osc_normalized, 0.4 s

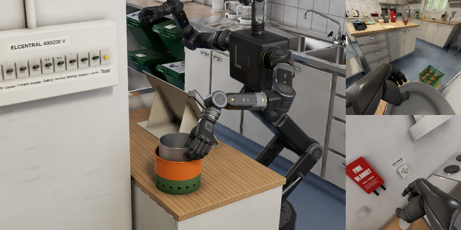R 451 -347 1263, 60 73 -33, 78 -62 5, 22, tips 15 21 124, 15 72 125, 6 43 74, -10 40 66, -21 39 59. L 675 549 969, 58 -18 -79, -27 -96 2, 24, tips 15 -27 124, 21 -66 125, 3 -66 125, -13 -66 122, -28 -68 109. Base. Camera 1454 2054 1782, -40 -84 -37, -90 43 1

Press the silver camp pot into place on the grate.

[0.000, 0.000, 0.000, 0.000, 0.000, 0.000, 0.55, 0.000, 0.000, 0.000, 0.000, 0.000, 0.000, 0.000, 0.000, 0.000, 0.000, 0.000, 0.000, 0.000, 0.000, 0.000, -0.006, -0.001, 0.000, 0.009, -0.032, 0.001, 0.51, 0.000, 0.000, 0.000, 0.000, 0.000, 0.000, 0.000, 0.000, 0.000, 0.000, 0.000, 0.000, 0.000, 0.000, 0.000, 0.000, 0.000, 0.000]
